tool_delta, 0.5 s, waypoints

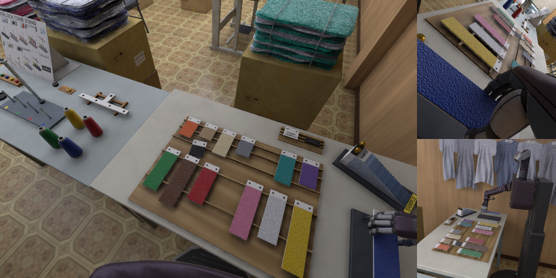R 487 579 85, -1 100 -1, -90 0 43, 54, tips 13 6 105, 17 72 105, 3 73 106, -11 73 102, -23 70 92. Base. Head 15 54. Camera 1439, 0 81 58, 100 0 0

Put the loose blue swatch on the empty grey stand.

R499500548500500500485t500512499i500494500m500497500r500497500l500501500 B500500500
